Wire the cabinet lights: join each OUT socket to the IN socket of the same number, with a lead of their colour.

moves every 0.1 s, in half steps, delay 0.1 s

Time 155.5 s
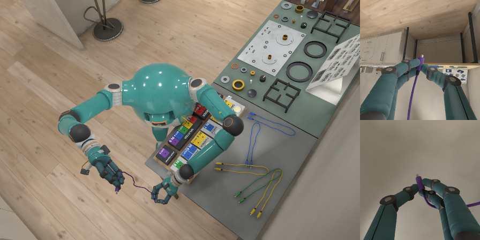C561 R420715305566510426517595528000t500491645i512512648m488504645e337755389 L423840320428557461550503413003t500510644i512492646m488489646e520776383

B494497525
B491496535
B489495544
B487493553
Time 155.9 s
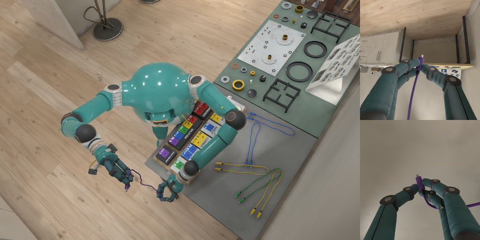C561 R430715308571510431515595529000t500491645i512512648m488504645e342755386 L432840322431557456555503417003t500510644i512492646m488489646e524776393

B486492560
B484491566
B483491572
B482490575
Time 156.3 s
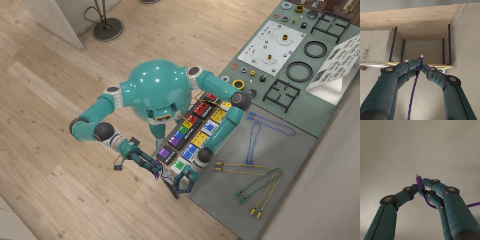C561 R455715317583510445509595531000t500491645i512512648m488504645e354755378 L454840332440557444569503428003t500510644i512492646m488489646e532776418

B482490577
B482489578
B482489578
B482490576
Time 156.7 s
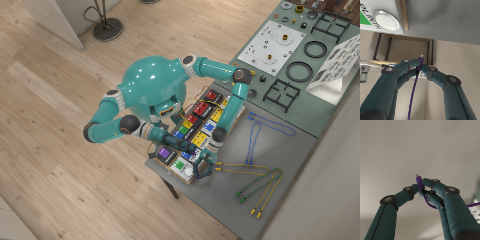C561 R487715340594510468501595533000t500491645i512512648m488504645e376755371 L483840353457557430586503449003t500510644i512492646m488489646e535776461

B482491574
B483491570
B485492564
B487493556
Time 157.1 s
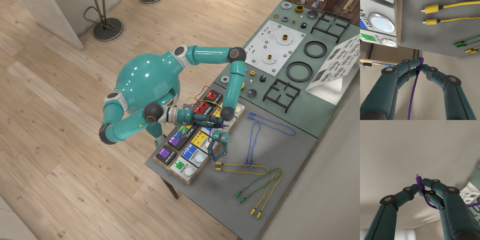C561 R507715362599510488494595532000t500491645i512512648m488504645e390755370 L500840374471557423594503467003t500510644i512492646m488489646e531776486

L499502498 B488494548
B490495540
B493496530
B495497521
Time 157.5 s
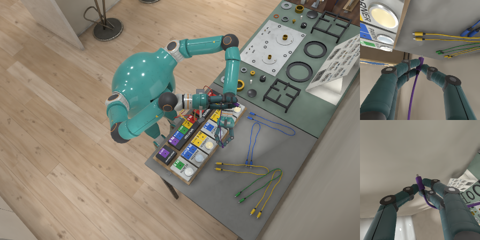C561 R519715381599510503490595531000t500491645i512512648m488504645e402755372 L510840392483557419598503482003t500510644i512492646m488489646e524776507

B497499510
hold
hold
hold
